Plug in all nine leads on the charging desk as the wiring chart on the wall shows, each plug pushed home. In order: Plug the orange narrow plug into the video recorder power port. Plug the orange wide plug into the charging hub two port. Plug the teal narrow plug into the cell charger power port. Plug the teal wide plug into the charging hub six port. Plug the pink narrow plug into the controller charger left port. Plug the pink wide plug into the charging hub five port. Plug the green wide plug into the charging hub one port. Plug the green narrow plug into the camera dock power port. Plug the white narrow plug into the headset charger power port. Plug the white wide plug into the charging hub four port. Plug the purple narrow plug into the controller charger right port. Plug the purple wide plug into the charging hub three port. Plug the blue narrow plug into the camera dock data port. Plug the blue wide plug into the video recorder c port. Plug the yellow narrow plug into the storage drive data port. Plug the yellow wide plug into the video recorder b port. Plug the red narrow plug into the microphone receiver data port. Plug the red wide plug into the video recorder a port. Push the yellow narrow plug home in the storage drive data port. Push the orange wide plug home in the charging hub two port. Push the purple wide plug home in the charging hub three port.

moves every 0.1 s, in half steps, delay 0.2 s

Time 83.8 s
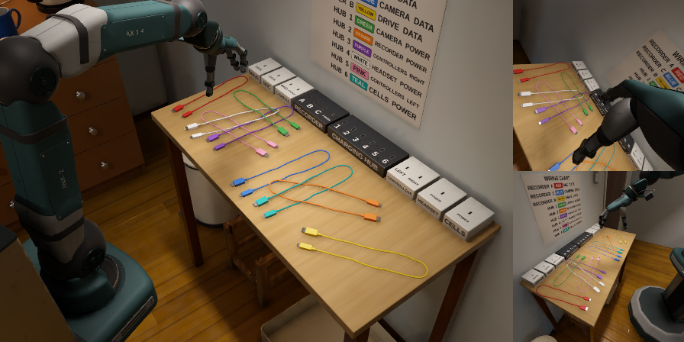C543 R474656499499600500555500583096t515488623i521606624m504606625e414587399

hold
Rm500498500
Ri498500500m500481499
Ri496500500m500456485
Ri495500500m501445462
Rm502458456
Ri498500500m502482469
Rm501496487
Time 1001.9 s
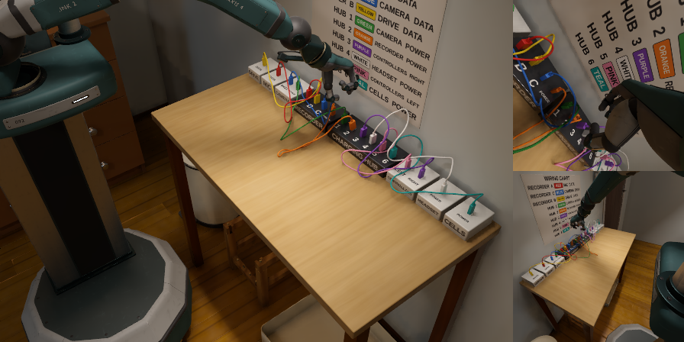C543 R547687516522593470581500559017t517524606i517569608m506543574e440590499

Rt501500500
Rt513507503i500508503m500500506
Rt536524500i500531509m499511531
Rt547543489i504556501m497553551
Rt537556475i507558490m498597529
Rt509557467i508537486m500598495
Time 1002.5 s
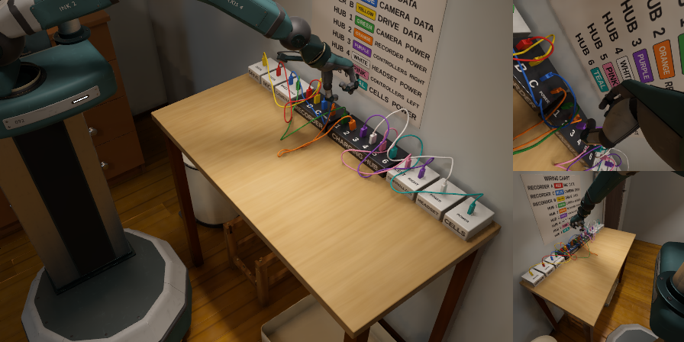C543 R547687516522593470581500559015t541537610i516589616m505546595e440590499

Rt491541473i506516489
Rt493519484i503505497m501515490
Rt496502500i498497503m500507494
R510496512t496486511i495468519m498470506
Rt486471516i493438520m500426489
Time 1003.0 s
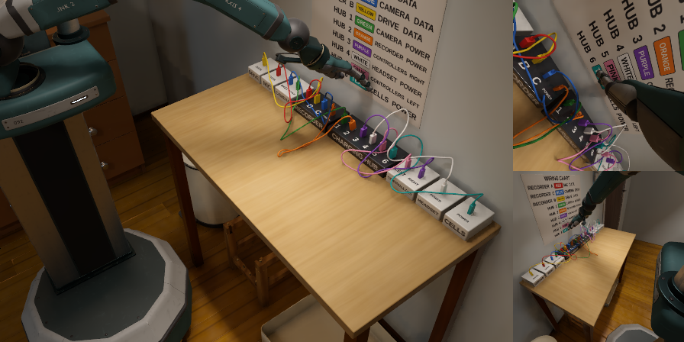C543 R546687515521593470581500559016t562601573i524632607m505632620e440590499

R502500502t474460509i496424512m502419463
Rt467458496i498447501m502445452
Rt475469492i500476497m502482467
Rt487483495
Rt494495497i500498499m500499494
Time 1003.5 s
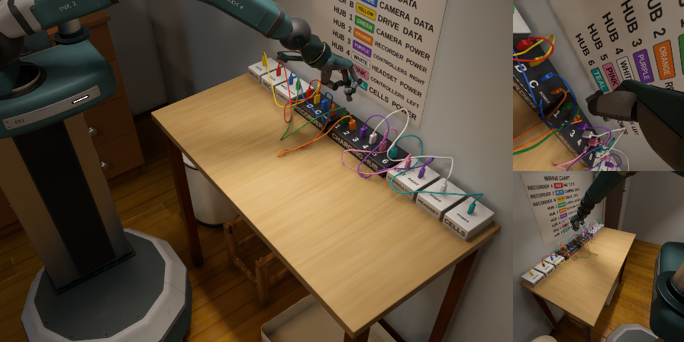C543 R547687517522593470581500559000t532556585i517554626m506545584e440590499

R500500498502502500500t497497498i500497499
R507502497511510498500i500496499m500500497
R511508498519520496500i501496499
R513510499524526495500i500498499
R515510497526526493500i500499500
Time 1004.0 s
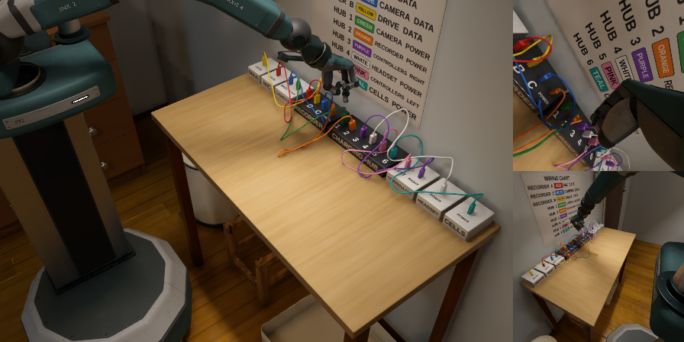C543 R548687516521594473584496555000t522544580i517549625m506543575e441591499

R515510497526526493500
R513512497526524495500
R513512497526524495500
R515514497526524493500
R515518497528524494500
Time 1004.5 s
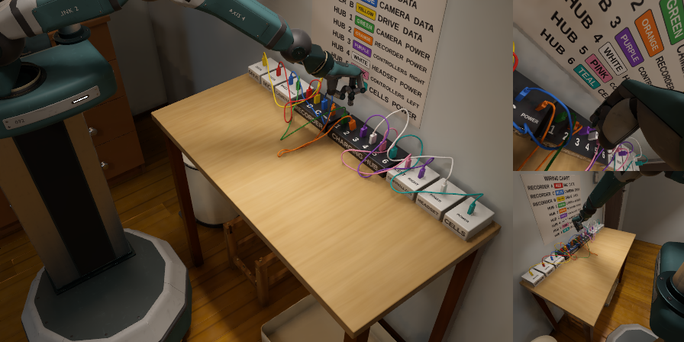C543 R552690517521597491594482531000t521544580i517548625m506543574e442595498

R513524497526522493500
R507532495517514495500
R503534496509508498500
R498528498
R498518498
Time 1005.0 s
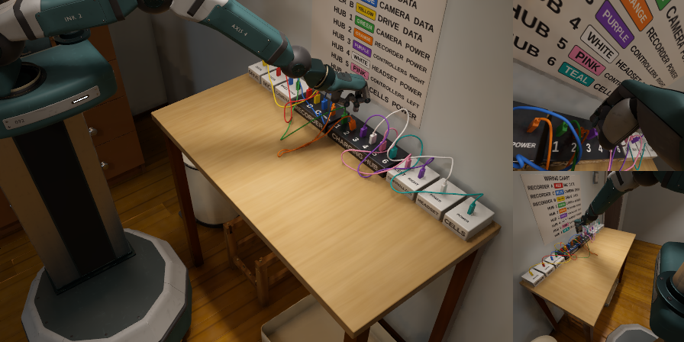C543 R555697516525596507596474509000t521544580i517548625m506543574e444603497

R498510500
hold
hold
R500498500
hold
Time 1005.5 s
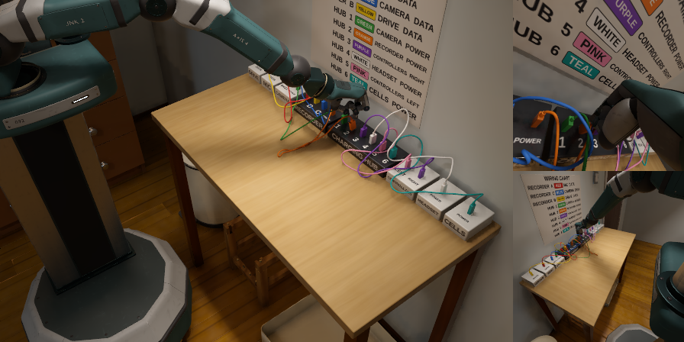C543 R555700516526596507596474508000t521544580i517548625m506543574e444605497

hold
R502504498
R505508497
R503508496
R500508498
R500506500
R500506500
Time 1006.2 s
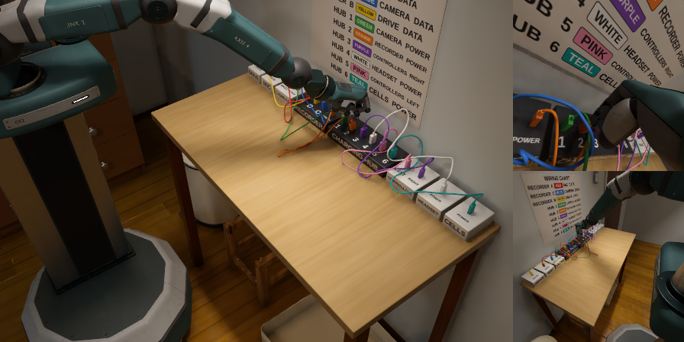C543 R556702516526596507596474508000t521544580i517548625m506543574e444607496

R500506500
hold
hold
R498508500
R498512502
R500514502
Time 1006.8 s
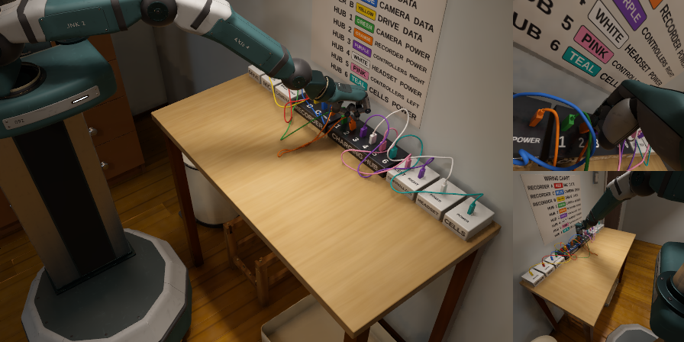C543 R556702516526596507596473508000t521544580i517548624m506543574e444607496

R501514504i500499500
R503514505
hold
R502504502t499501500
R500504502500500500500
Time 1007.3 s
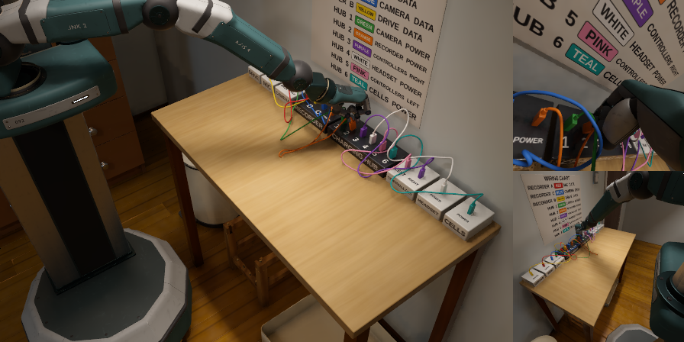C543 R556704517526596507596474508000t521544580i517548625m506543574e445610497

hold
Rt500501500
R500502500
R504500501
R505494503
R505486503t501501500
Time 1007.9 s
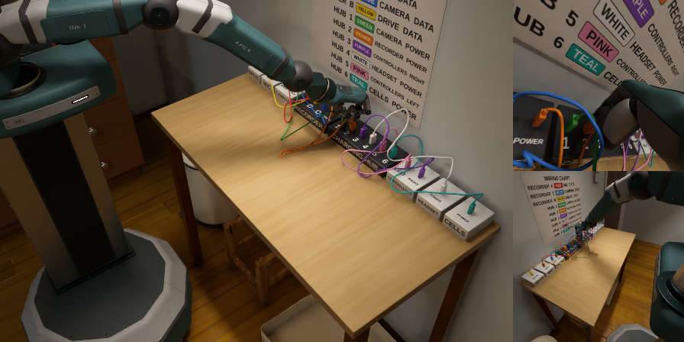C543 R557704517526596507596474508000t521544580i517548625m506543574e445610497

R502472502498498500500
R494452501492494500500i500501500
R488438498485488503500t500499500
R485450495478482506500
R483472492474478507500
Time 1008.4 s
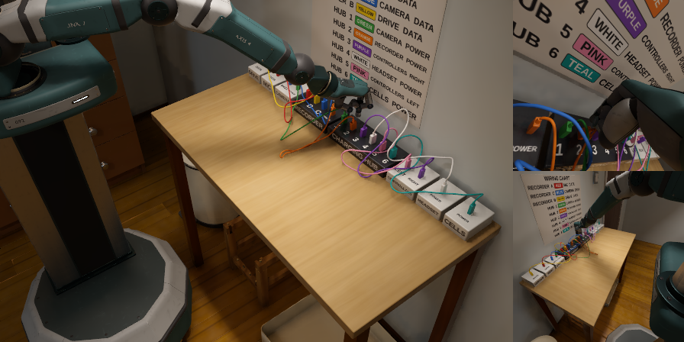C543 R557697517525597505596474512000t521545580i517546624m506543574e443602497

R485486493472476508500i500502501
R485488493472474508500t500501500i500502501
R485490493472474508500
R483490492472474506500i499502500
R485492493472472506500
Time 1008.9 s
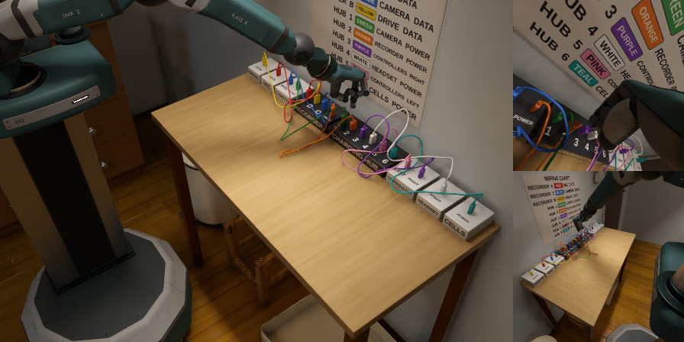C543 R552690515521597485592486537000t521544580i518547624m506543574e442595497

R485492493476474507500
R491494496485484505500
Ri500502501
hold
hold
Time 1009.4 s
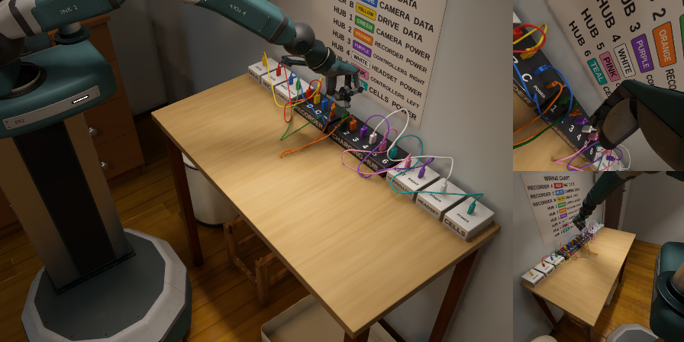C543 R549688513521593470583500556000t521544580i518546624m506543574e441593498

Rt500500502i499504501
Rt499499515i498517504
Rt497483537i497537504
Rt495455541i498548500
Rt496449527i500541496
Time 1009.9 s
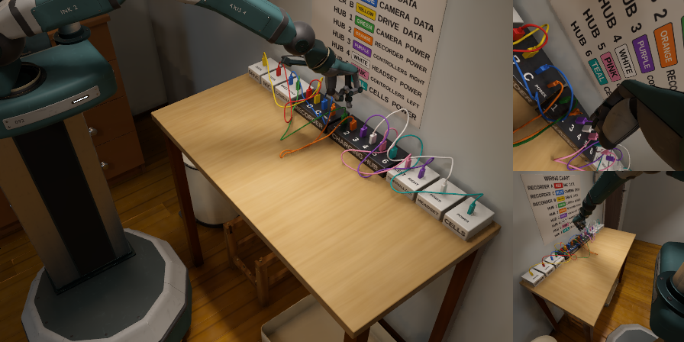C543 R549688513520593470583500556000t520542597i516564628m506543574e441593498

Rt498461508i501525495
Rt499481498
Rt499492498
hold
Rt500514501i500489502
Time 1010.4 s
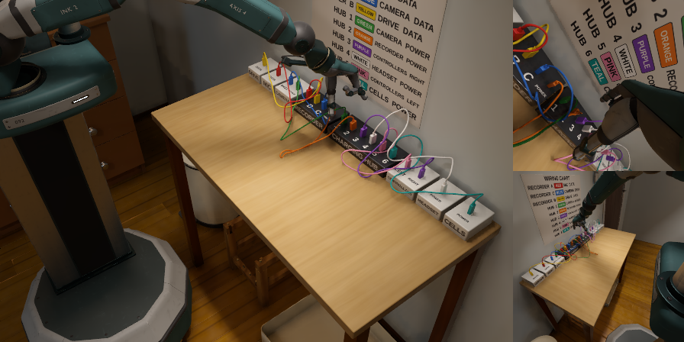C543 R549688513520593470583500556070t515490624i516605624m506543574e441593498

Rt500511501
Rt500512500i499487500
Rt500508496i500490493
Rt500511489i500490488
Rt501512483i501489483
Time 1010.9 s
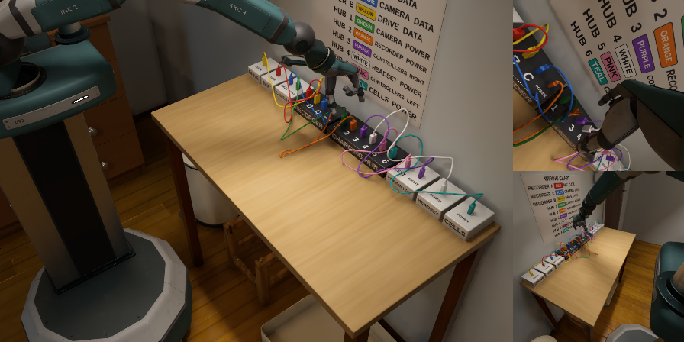C543 R549688513520593470583500556048t515503624i515589624m506543574e441593498

Ri501490488
Rt501510492i501490494
Rt500509497
Rt499505499i500497499m500500499
Rt500502499i501496500m500500499
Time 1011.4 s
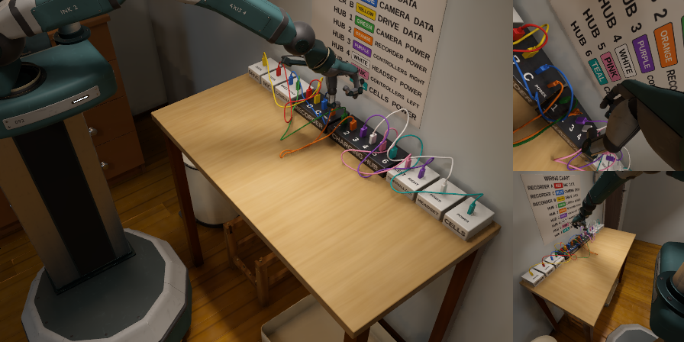C543 R549688513520593470583500556023t517520607i517572608m506543574e441593498

Rt500501500i500497500m500500501
Rm500500501
Rt501502500
Rt501505498i501494498m500500498
Rt500502500i500499500m500500499
Rt500503499i501497499m500500499
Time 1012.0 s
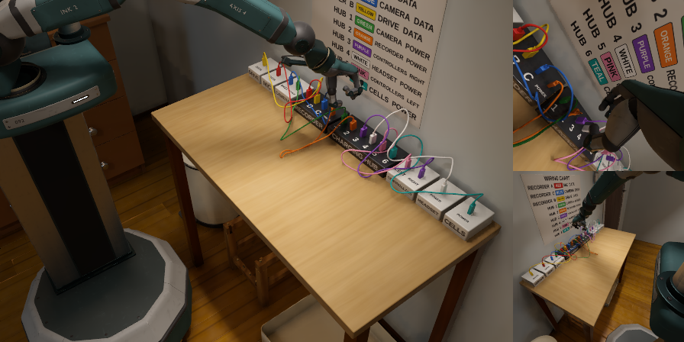C543 R549688513520593470583500556017t517524606i517569608m506543575e441593498

Rt500499501i500503501m500500501
hold
Ri499502501
hold
Rm499498492
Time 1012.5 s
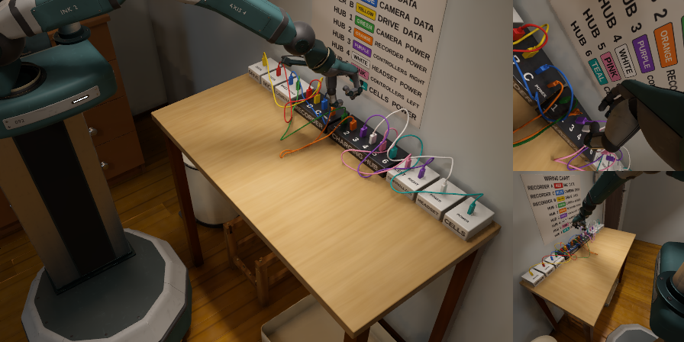C543 R549688513520593470583500556016t517525606i517568608m506543574e441593498

hold
Rm499498493
Rm500498496
hold
hold
hold
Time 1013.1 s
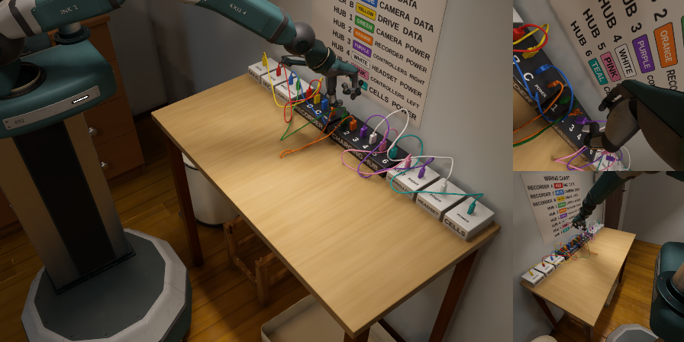C543 R549688513520593470583500556014t517525606i517568608m505540565e441593498

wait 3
R511524504
R525548509
R529562510
R525560509500500500500
R515552507
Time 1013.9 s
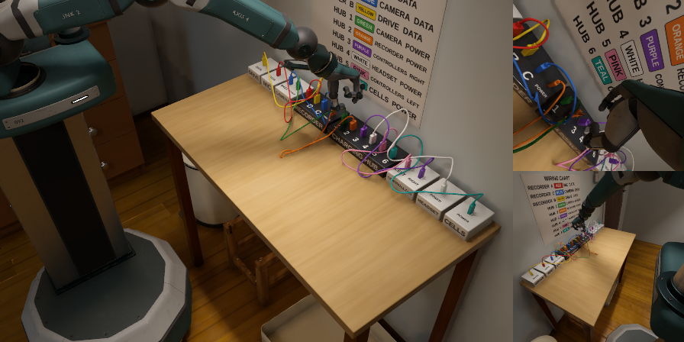C543 R552695514520593470583500556014t517525606i517568608m505540564e444604498

R507544506
R502534502
R500524502
R500516502
R502512502
